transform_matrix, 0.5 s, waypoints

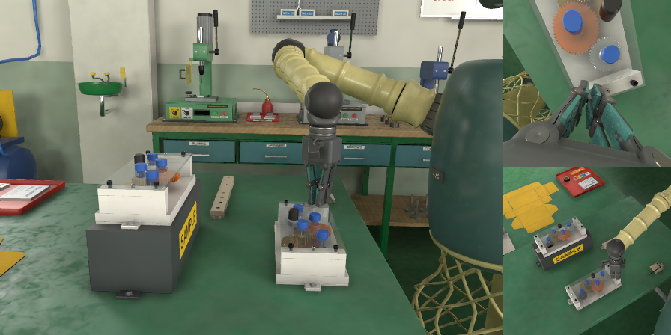R 507 32 942, -1 0 -100, 71 -70 -1, 8. Base. Camera 761 1029 1271, -9 -97 -25, -100 8 2
matrix: 0.705 0.710 -0.009 0.507 0.710 -0.705 -0.001 0.032 -0.007 -0.006 -1.000 0.942; gripper: 0.008
base: 0.000 0.000 0.000

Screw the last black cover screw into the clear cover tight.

matrix: 0.993 -0.116 -0.008 0.511 -0.116 -0.993 0.003 0.024 -0.008 -0.002 -1.000 0.943; gripper: 0.000
